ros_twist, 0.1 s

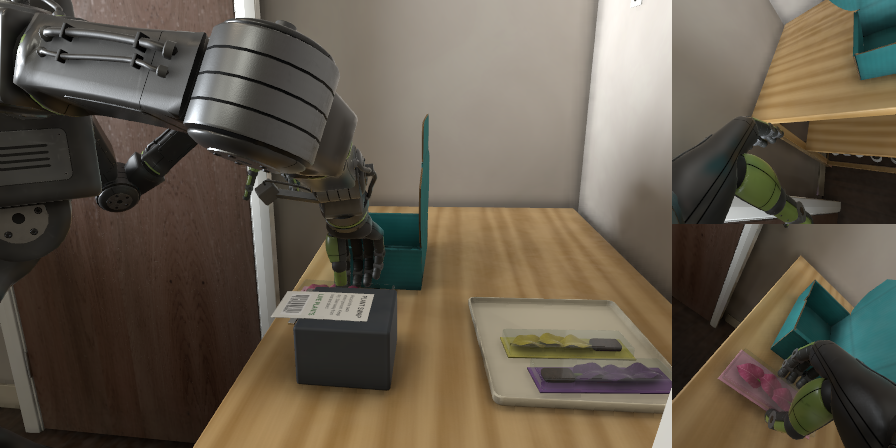R 419 -176 32, 1 -1 -100, 60 80 0, 42, tips 15 17 124, 21 75 125, 4 74 125, -13 73 122, -28 71 109. L 454 270 94, 0 0 -100, -100 0 0, 96, tips 15 12 123, 21 -106 124, 4 -106 125, -13 -107 122, -28 -104 102. Base. Camera 91 -846 347, 41 87 -28, 90 -43 -3

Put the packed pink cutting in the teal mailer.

right_twist: {linear: {x: -0.005, y: 0.001, z: 0.173}, angular: {x: 0.02, y: 0.04, z: -0.05}}
right_gripper: {position: 0.028}
right_thumb: {thumb_x: -0.013, thumb_y: 0.000, thumb_z: 0.003}
right_index: {index_x: 0.000, index_y: 0.000, index_z: 0.000}
right_middle: {middle_x: 0.000, middle_y: 0.000, middle_z: 0.000}
right_ring: {ring_x: 0.000, ring_y: 0.000, ring_z: 0.000}
right_little: {little_x: 0.000, little_y: 0.000, little_z: 0.000}
left_twist: {linear: {x: 0.000, y: 0.000, z: 0.000}, angular: {x: 0.00, y: 0.00, z: 0.00}}
left_gripper: {position: 0.096}
left_thumb: {thumb_x: 0.000, thumb_y: 0.000, thumb_z: 0.000}
left_index: {index_x: 0.000, index_y: 0.000, index_z: 0.000}
left_middle: {middle_x: 0.000, middle_y: 0.000, middle_z: 0.000}
left_ring: {ring_x: 0.000, ring_y: 0.000, ring_z: 0.000}
left_little: {little_x: 0.000, little_y: 0.000, little_z: 0.000}
cmd_vel: {linear: {x: 0.000, y: 0.000}, angular: {z: 0.00}}
